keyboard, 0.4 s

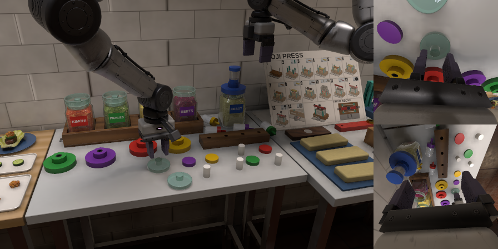R 228 216 965, 0 100 -1, 31 -1 -95, 94. L -86 455 757, 0 100 0, -92 0 -40, 34. Base. Camera 515, 0 44 90, 100 0 0

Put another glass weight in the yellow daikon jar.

L> f27
